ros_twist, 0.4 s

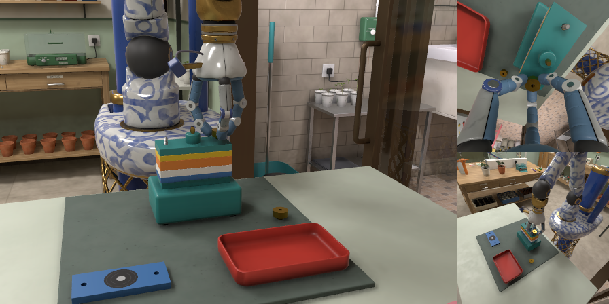R 455 61 158, 0 0 -100, -100 7 0, 21, tips 0 -18 146, 16 9 146, -17 8 146. Base. Camera 1204 -160 365, -91 29 -30, 30 95 1

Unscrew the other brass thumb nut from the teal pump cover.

twist: {linear: {x: 0.001, y: -0.001, z: 0.001}, angular: {x: 0.00, y: 0.00, z: -1.24}}
gripper: {position: 0.026}
thumb: {thumb_x: 0.000, thumb_y: -0.019, thumb_z: 0.006}
index: {index_x: 0.020, index_y: 0.013, index_z: 0.007}
middle: {middle_x: -0.023, middle_y: 0.010, middle_z: 0.007}
cmd_vel: {linear: {x: 0.000, y: 0.000}, angular: {z: 0.000}}
